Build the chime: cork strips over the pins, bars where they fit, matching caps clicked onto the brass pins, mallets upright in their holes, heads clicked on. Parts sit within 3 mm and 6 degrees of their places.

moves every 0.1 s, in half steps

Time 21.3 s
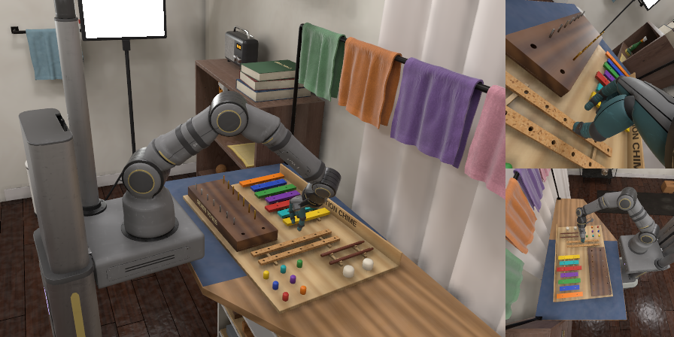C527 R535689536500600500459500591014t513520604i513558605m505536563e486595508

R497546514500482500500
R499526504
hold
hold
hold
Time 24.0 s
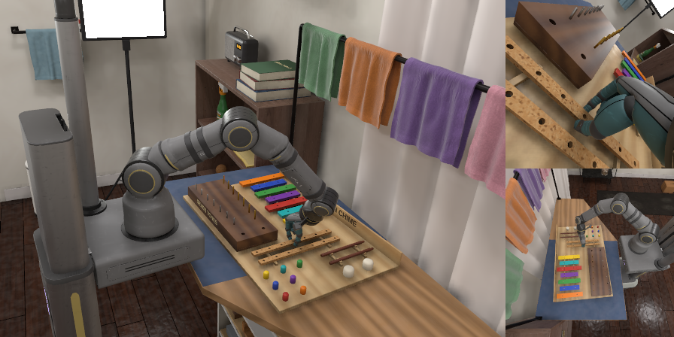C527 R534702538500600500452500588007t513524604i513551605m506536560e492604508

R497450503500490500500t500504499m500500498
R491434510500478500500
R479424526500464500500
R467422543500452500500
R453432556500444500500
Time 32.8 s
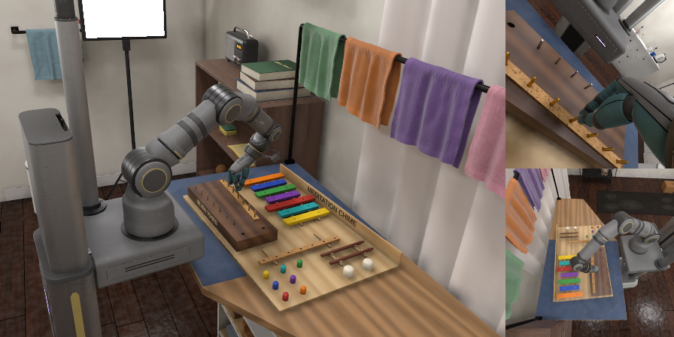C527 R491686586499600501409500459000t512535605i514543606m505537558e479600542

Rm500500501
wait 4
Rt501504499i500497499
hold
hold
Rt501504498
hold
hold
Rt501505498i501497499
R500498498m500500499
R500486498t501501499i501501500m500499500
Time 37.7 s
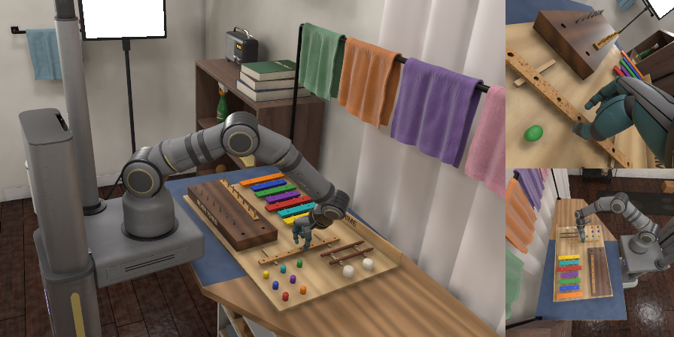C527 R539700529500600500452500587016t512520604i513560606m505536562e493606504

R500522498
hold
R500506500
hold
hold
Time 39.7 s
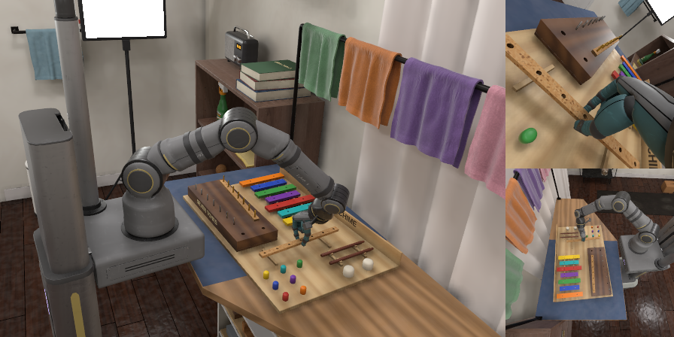C527 R537694529501600500446500584007t513524604i513551605m505537558e491603505

R447424538500454502500
R429434552500446502500
R422446557500442502500
R417460560500442500500
R418470558500442500500
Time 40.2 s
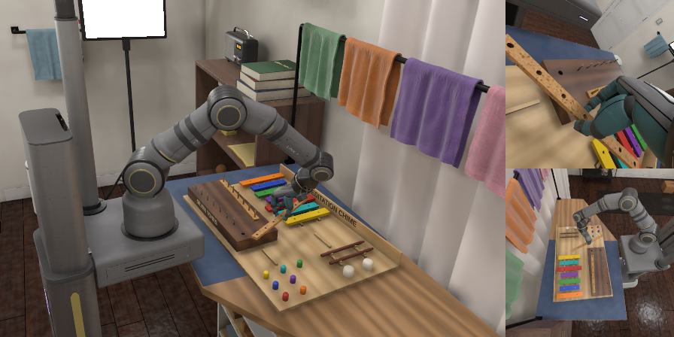C527 R521682541501600500417500555007t513524604i513551605m505537558e483592511

R418476558500442502500
R419482558500442502500
R419486558500442502500
R419490558500442500500
R419492558502442500500
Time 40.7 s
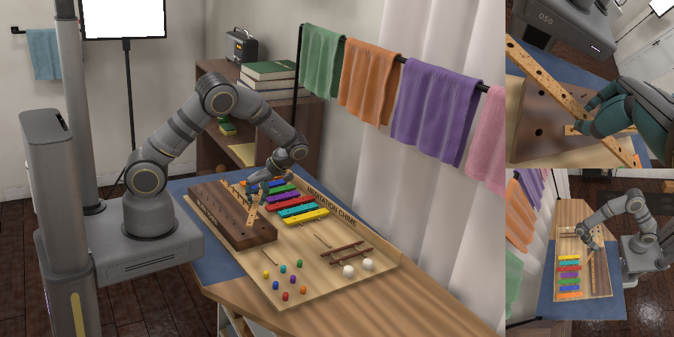C527 R503678553500600500401500514007t513524604i513551605m505537558e477586518

R419496558501442502500
R417500560500442502500
R415504561500442500500
R412510563500444500500
R412516563500446500500e483506551
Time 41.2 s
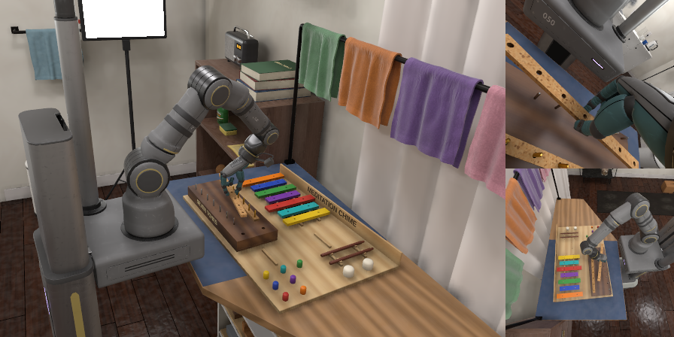C527 R484679567500600500405500470007t513524604i513551605m505537558e472585526

R420524556500452502500
R433530547501460502500
R455534532502470500500
R475534518502480500500
R490524508
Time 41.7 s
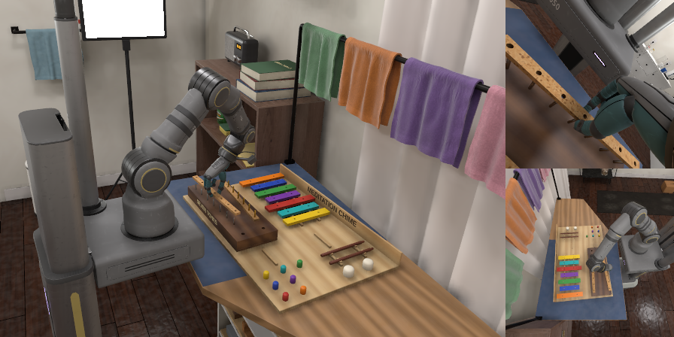C527 R472686575499600501416500446007t513524604i513551605m505537558e472588536

hold
hold
hold
hold
hold
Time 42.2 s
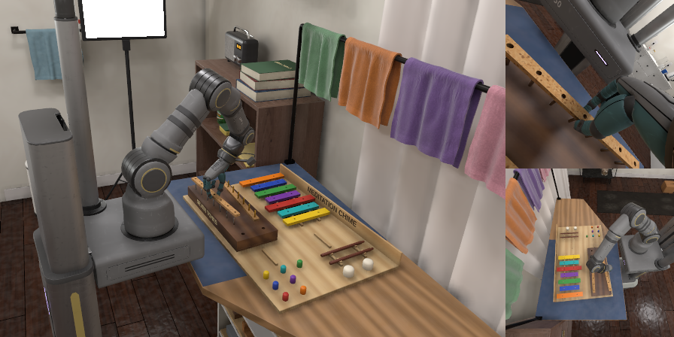C527 R472687575499600501416500446007t513524604i513551605m505537558e472589537

R503500497
Ri500497499
hold
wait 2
Rm500499500
hold
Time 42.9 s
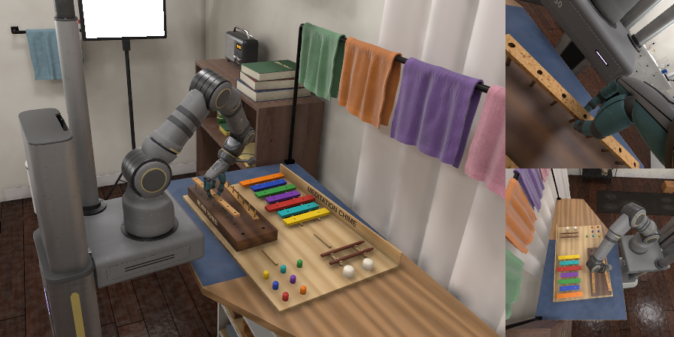C527 R472687575499600501416500446007t513524604i513551605m506536558e472589536

hold
Rm500499500
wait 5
R500500498
R499506498
R499510498
R499512498
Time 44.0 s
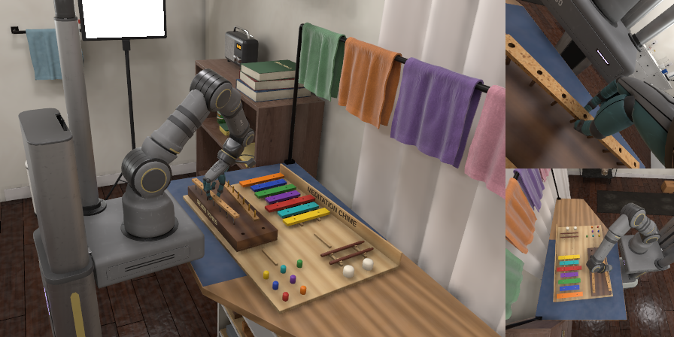C527 R472688575499600501416500446007t513524604i513551605m506535558e472589537

R500510498
R500508498
R500508500
R500508500
R500510500
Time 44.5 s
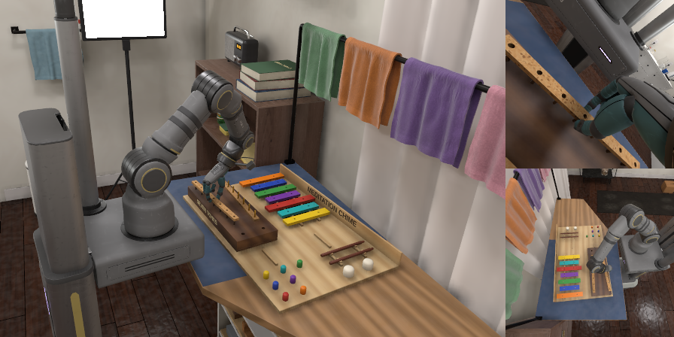C527 R472691575499600501416500446007t513524604i513551605m506535558e473590537

R502512499
R502514499
R500514498
R500512498
R500512498
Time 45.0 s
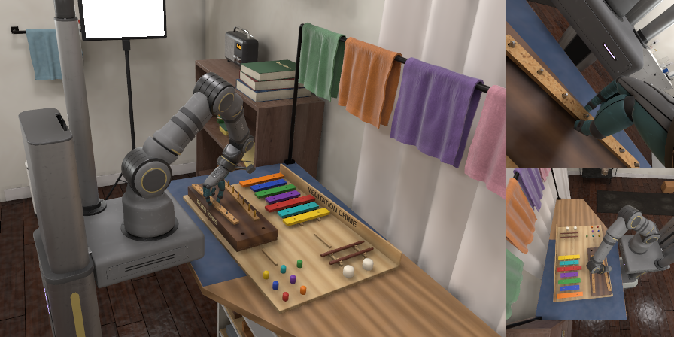C527 R472694575499600501416500446007t513524604i513551605m506535558e474592538

R500510498
hold
hold
Ri500498499m500499500
hold
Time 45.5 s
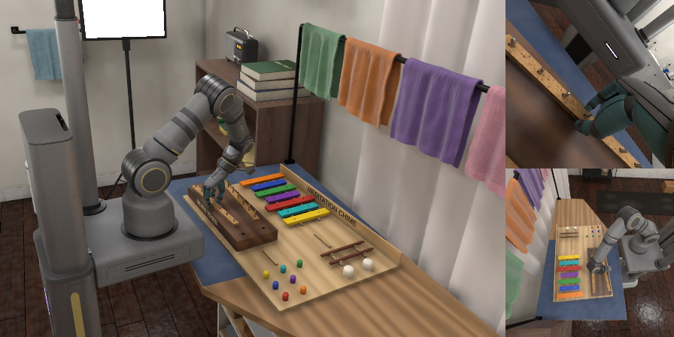C527 R472695575499600501416500446006t513524604i513551605m506535558e475593539

hold
Ri500498500m500499500
hold
hold
Rt500503500i500499500
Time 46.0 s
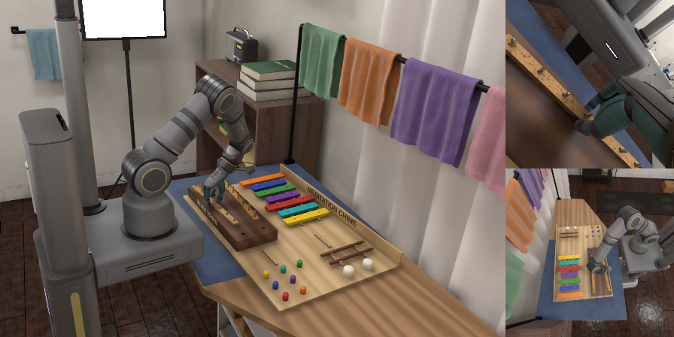C527 R472695575499600501416500446006t513524604i513551606m506534558e475593539

Rt500501500
Rt500499500i500501500
Rt500499500i500502500
Rt500498500i500503500
Rt500497500i500504500
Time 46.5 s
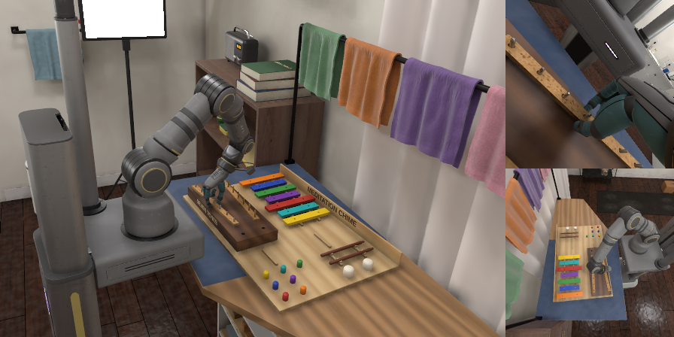C527 R472695575499600501416500446008t513522605i513553605m506534558e475593539

Rt500493500i500509500m500501501
Rt500491500i499512500
R502498500t500491500i499511500
Rt500493499i499508499m500502503
Rt500498500i500501500
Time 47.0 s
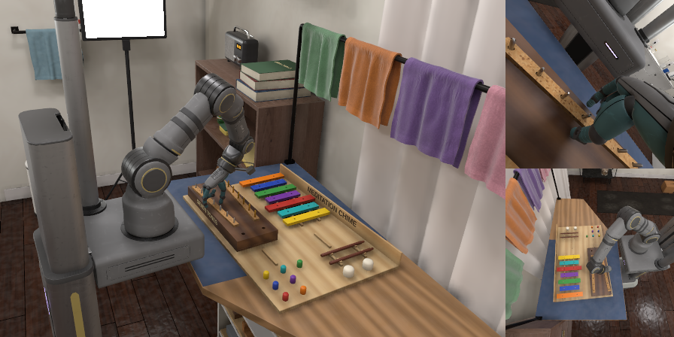C527 R472694575499600501416500446026t512512604i512566605m506535560e475593539

Rt500503500i500497500
R500496498t500504500
R500482498t500504500
R500464498
R504442499500504500500
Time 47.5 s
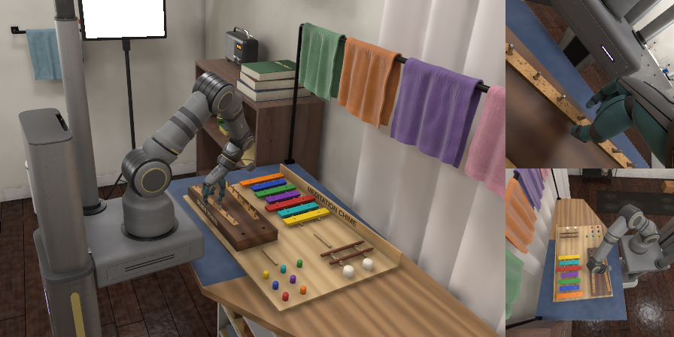C527 R472691575499600501416500446021t513516604i512563605m506536562e474591538

R514430503500512500500
R546436514500530500500
R577450521500548502500
R598468529500560502500
R604482528500564502500
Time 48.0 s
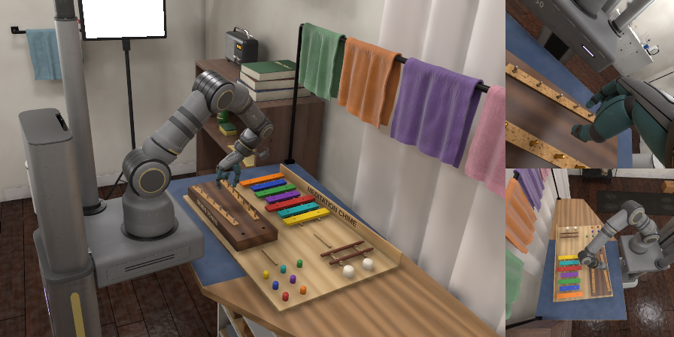C527 R485679579499600501404499473021t513516604i512563605m506536562e474589533

R600490529500566500500
R597496526500568500500
R594500528500568500500
R592504527500566500500
R592508527500566498500
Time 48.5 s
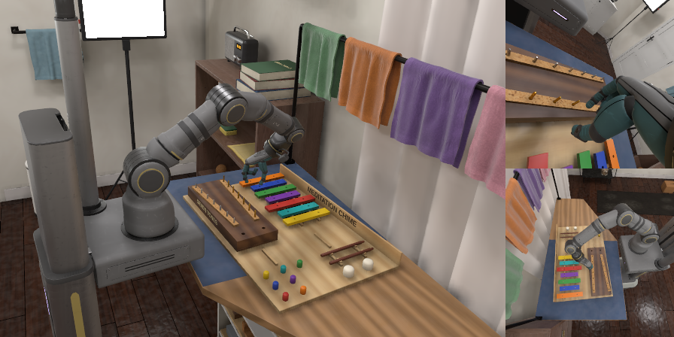C527 R506679586499600500403499524021t513516604i512563605m506536562e482597533

R590510527500566498500
R590514527500568498500
R592518527500568500500
R594528528500566500500
R593536525500564500500
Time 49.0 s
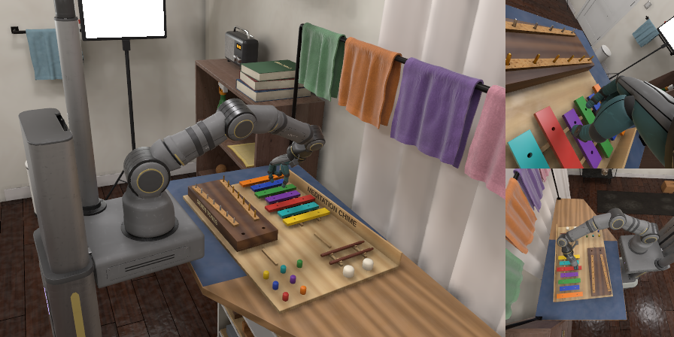C527 R526683592499600500427499568021t513516604i512563605m506536562e489607533

R579546522500558498500
R562552517500548498500
R538550512500534498500
R519542507500522498500
R508526502500512498500
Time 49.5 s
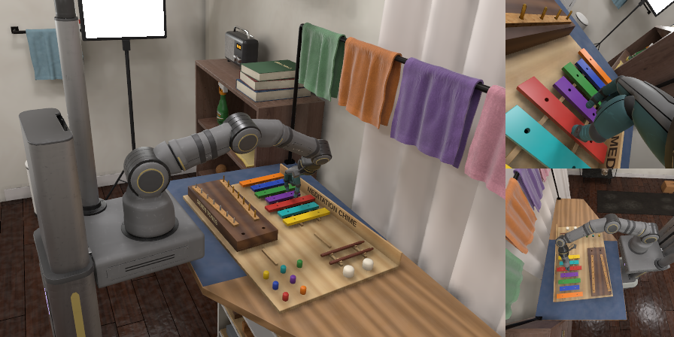C527 R537693595499600500451500587021t513516604i512563605m506536562e492617534

hold
hold
R500500500500500500500
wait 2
R499512498
R498526500
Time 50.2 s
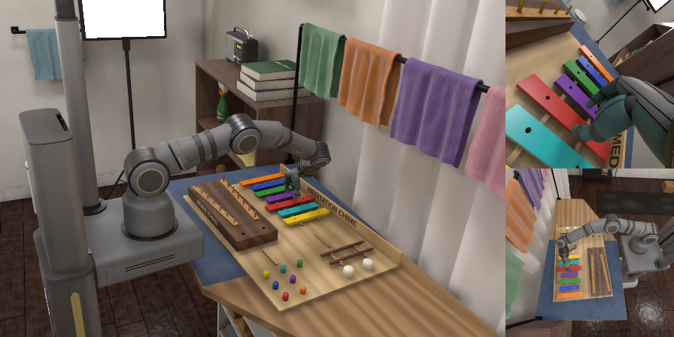C527 R537695595500600500452500588021t513516604i512563605m506536562e492617534

R498536500
R500536500
R500530498
R500524498
hold
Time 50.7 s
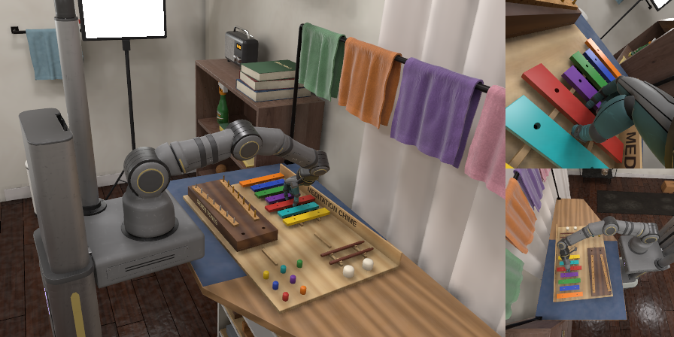C527 R537702595500600500452500588021t513516604i512563605m506536562e493622535

hold
R500500500
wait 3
Rt500502500i500497500
Rt500504500i500495500
hold
Rt500504500i500495500
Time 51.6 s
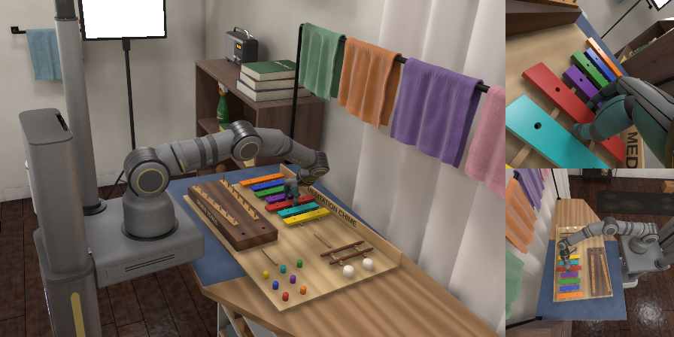C527 R537703595500600500452500588016t513519605i512559605m506536562e493622535

Rt500501500i501498500
Rt500504499i501495499m500500499
R500496498m500500497
R500486498t500506499i500494499
R498470500m500500497
R494450500
R485432502i501495499m500500498
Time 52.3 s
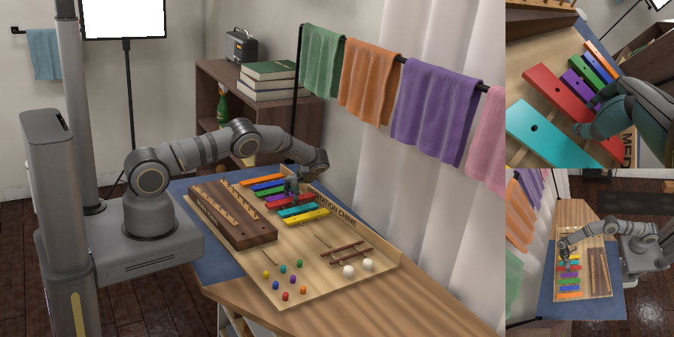C527 R537699595500600500452500588015t513519604i512558605m506536558e493619534

R464420505
R439416512e462406495
R413424517
R394436519
R384452520
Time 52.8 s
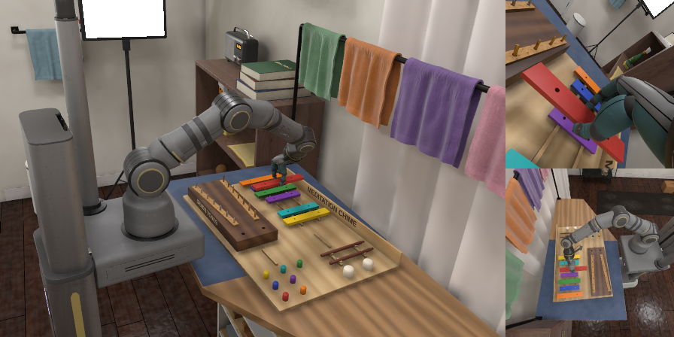C527 R523682598500600500452500588015t513519604i513558605m506536557e484600532

R379462521
R377474523
R375482522
R372490524
R375496522
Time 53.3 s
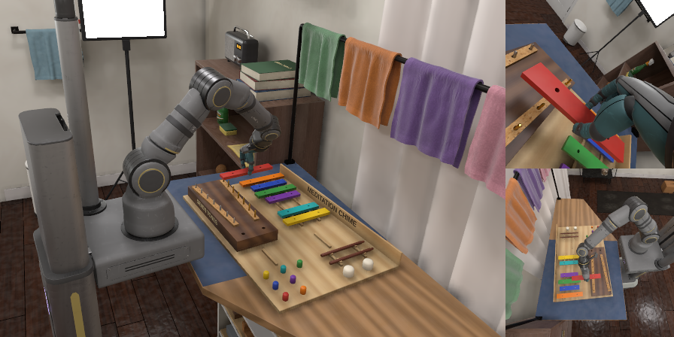C527 R495677603500600500452500588015t513519604i513558605m506536557e472585530

R377504523
R384510520
R399520518
R418526515
R446532509
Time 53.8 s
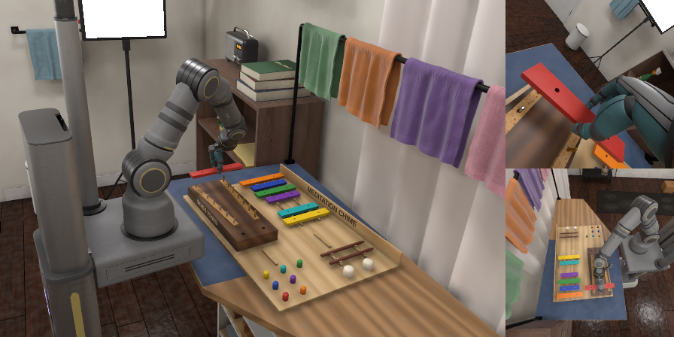C527 R471680607500600500452500588015t513519604i513558605m506536557e465581531

R470532505
R487522501
hold
Rt501505499
hold
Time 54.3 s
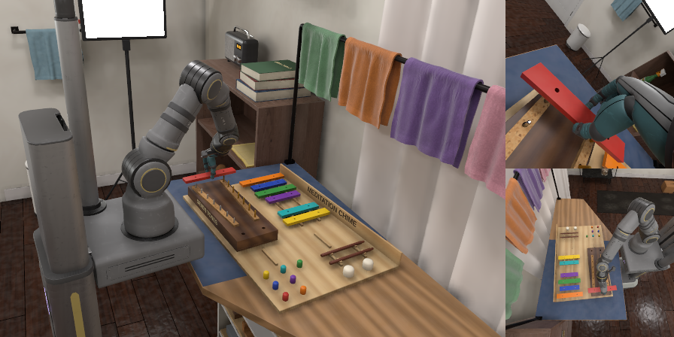C527 R466685608500600500452500588015t513519604i513558605m506536557e466583533

hold
R502500500
R504504501500502502500
R504508501
R502508500
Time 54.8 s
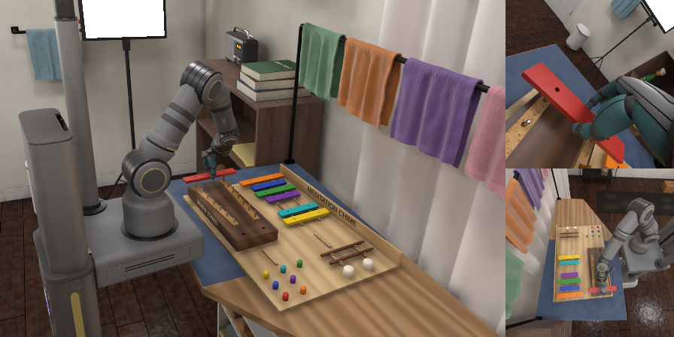C527 R467686608499600500452500588015t513519604i513558605m506536557e467584533

R500508498
R500506498
R500508498
R500510498
R500510498
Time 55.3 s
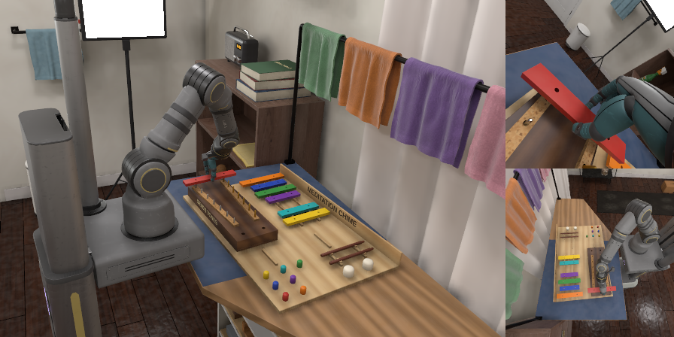C527 R467688608499600500452500588015t513519604i513558605m506536557e469585534

R500510498
R502508500
R502510500
R500510498
R500512498
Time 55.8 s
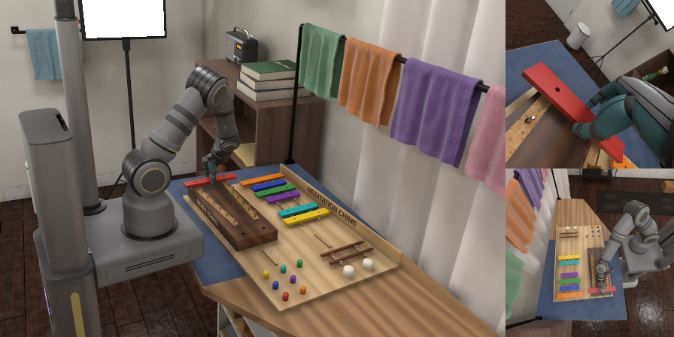C527 R467690609499600500452500588015t513519604i513558605m506536557e470587535

R500510498
R500508498
R500504498
hold
hold
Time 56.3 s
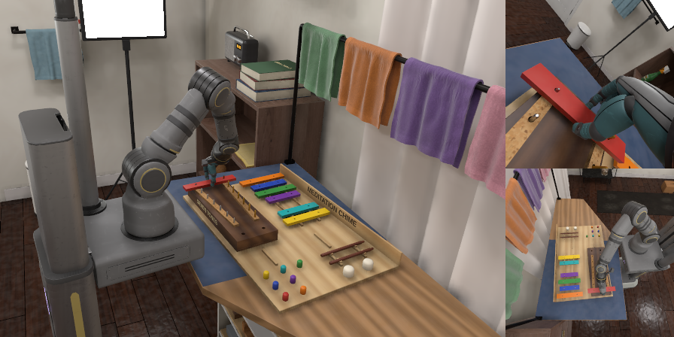C527 R467692608499600500452500588015t513519604i513558605m506536557e472588535

hold
Rt500503500i500497500
Rt499500500i500499500
Rt500499500i500501500
Rt500498500i500502500
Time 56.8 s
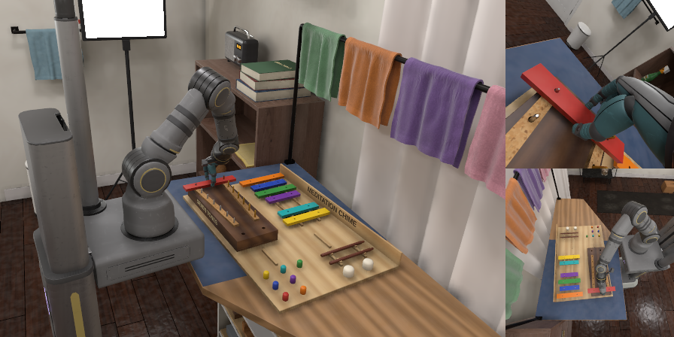C527 R467692608499600500452500588018t513518605i513560606m506536557e472588535

Rt500498500i500502500
R502500500t500498500i500502500
Rt500499500i500502500m500500502
Rm500500503
Rm500500504
Rm499500503
Rm499500502
